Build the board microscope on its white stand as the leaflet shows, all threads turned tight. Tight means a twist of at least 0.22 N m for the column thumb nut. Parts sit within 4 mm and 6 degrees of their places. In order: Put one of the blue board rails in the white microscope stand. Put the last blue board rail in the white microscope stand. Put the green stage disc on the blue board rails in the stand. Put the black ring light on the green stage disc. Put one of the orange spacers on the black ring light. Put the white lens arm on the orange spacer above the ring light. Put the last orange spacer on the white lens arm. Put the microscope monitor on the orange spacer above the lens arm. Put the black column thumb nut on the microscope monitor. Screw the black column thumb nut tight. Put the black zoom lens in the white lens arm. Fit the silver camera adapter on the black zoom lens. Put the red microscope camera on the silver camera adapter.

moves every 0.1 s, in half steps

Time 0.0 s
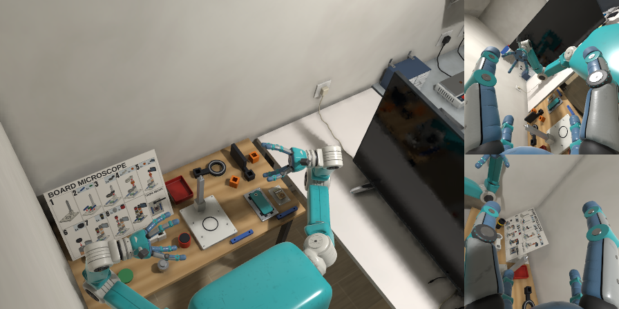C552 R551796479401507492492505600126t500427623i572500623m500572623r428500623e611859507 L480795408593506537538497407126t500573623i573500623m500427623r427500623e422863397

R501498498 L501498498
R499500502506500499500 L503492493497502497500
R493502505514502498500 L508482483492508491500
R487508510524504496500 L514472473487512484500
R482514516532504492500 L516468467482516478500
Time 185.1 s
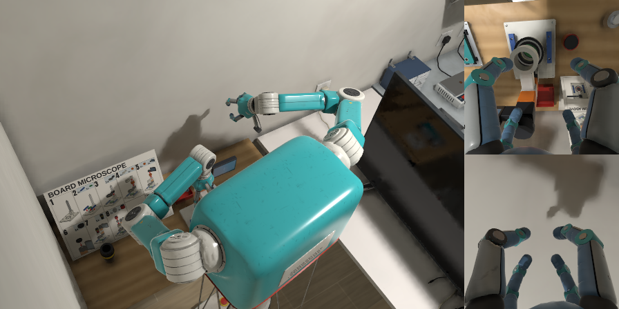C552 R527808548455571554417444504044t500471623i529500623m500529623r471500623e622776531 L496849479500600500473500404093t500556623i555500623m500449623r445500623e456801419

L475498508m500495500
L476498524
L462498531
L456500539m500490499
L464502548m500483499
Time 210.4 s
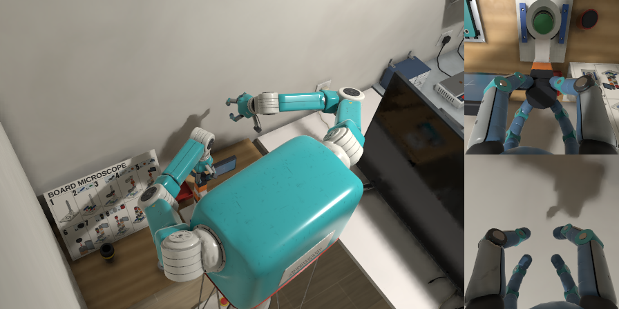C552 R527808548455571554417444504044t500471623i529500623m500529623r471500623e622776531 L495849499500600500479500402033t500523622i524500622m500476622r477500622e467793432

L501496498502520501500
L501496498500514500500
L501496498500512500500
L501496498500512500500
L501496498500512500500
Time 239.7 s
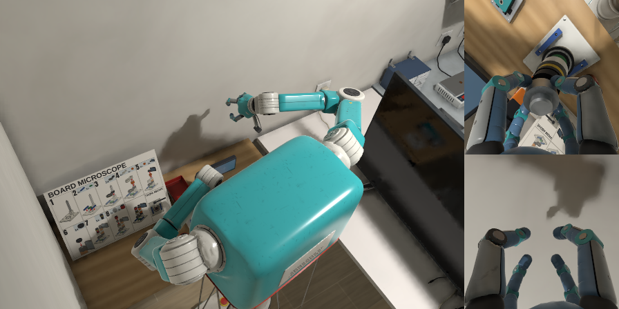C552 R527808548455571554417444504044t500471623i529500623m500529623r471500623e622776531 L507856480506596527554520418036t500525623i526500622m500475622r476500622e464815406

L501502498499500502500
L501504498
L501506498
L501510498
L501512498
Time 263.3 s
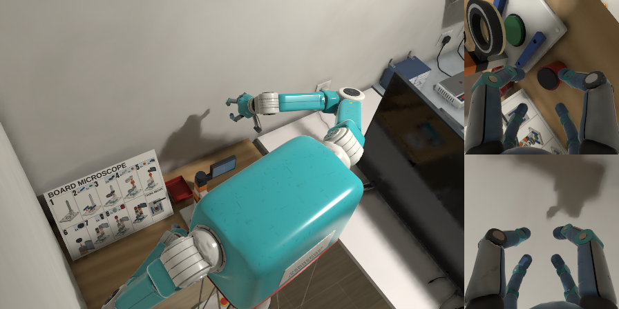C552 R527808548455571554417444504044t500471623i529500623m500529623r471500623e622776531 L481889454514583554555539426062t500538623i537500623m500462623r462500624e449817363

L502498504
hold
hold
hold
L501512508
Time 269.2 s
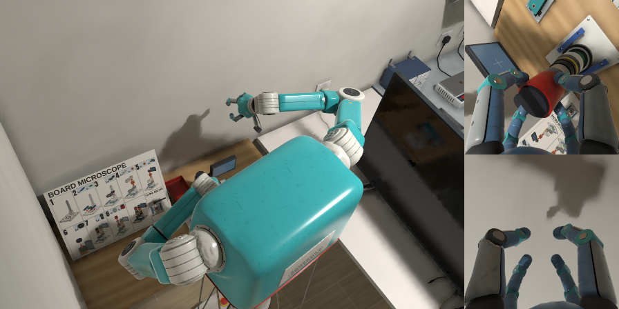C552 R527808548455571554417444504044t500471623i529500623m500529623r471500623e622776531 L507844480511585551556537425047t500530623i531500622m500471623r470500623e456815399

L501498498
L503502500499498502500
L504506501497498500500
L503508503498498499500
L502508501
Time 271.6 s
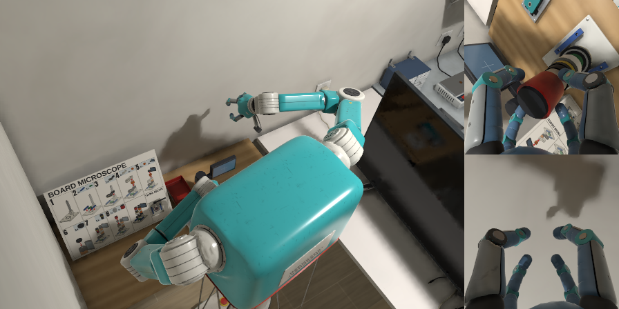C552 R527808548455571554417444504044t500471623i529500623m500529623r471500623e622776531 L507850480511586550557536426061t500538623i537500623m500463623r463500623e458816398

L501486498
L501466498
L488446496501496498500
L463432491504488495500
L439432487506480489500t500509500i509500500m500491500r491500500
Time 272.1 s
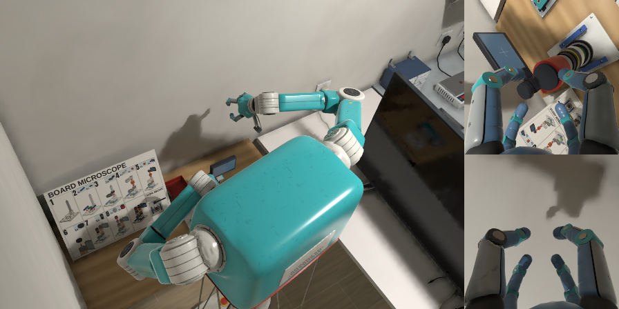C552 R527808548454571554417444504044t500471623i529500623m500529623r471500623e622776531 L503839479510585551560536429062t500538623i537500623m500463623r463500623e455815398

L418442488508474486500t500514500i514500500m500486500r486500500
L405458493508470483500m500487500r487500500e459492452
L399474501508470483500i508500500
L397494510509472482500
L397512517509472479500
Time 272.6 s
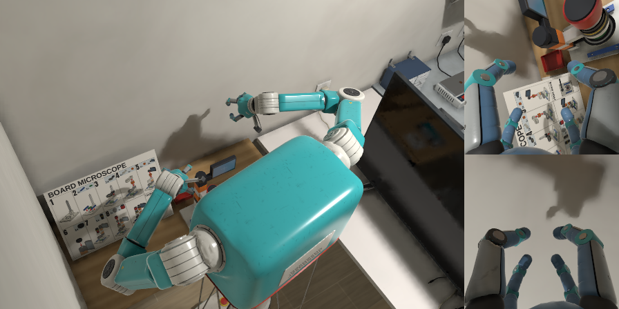C552 R527808548454571554417444504044t500471623i529500623m500529623r471500623e622776531 L475830479508578561583528453089t500551623i551500623m500449623r449500623e446813385

L401528518508472478500
L409540517507472475500
L422546514507474475500
L433546507506478474500
L448538501505482478500
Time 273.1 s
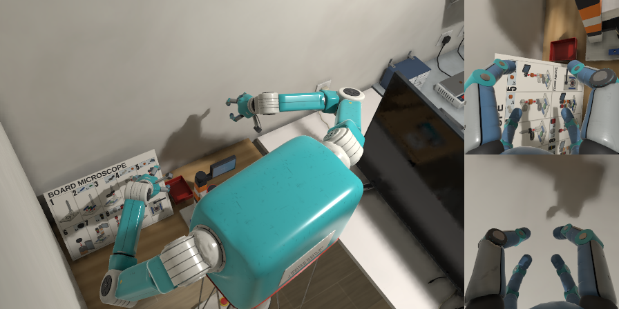C552 R527808548455571554417444504044t500471623i529500623m500529623r471500623e622776531 L453842483511572568597509476089t500551623i551500623m500449623r449500623e446815376

L466528498503486484500
L483514499502492491500
L494504498
L498500499500498500500
L501498498
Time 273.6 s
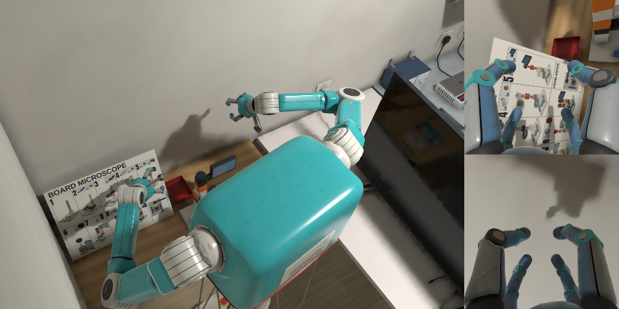C552 R527808548455571554417444504044t500471623i529500623m500529623r471500623e622776531 L449845483511571570598503481089t500551623i551500623m500449623r449500623e447816374

hold
hold
hold
hold
hold
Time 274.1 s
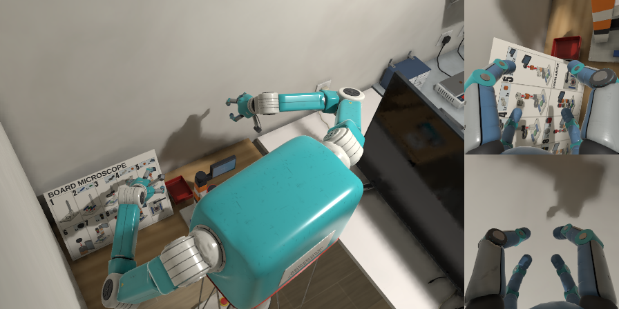C552 R527808548455571554417444504044t500471623i529500623m500529623r471500623e622776531 L449845483511571570598504481089t500551623i551500623m500449623r449500623e447816374

hold
hold
hold
hold
hold
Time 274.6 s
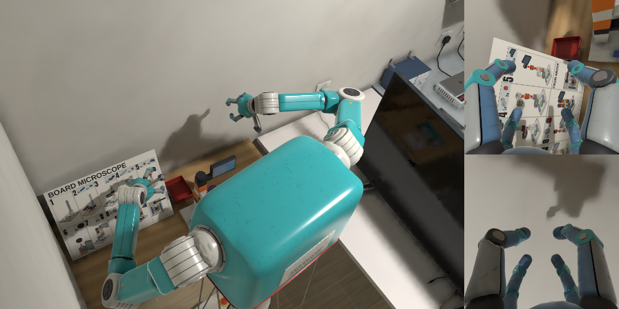C552 R527808548455571554417444504044t500471623i529500623m500529623r471500623e622776531 L449845483511571570598504481089t500551623i551500623m500449623r449500623e447816374

done
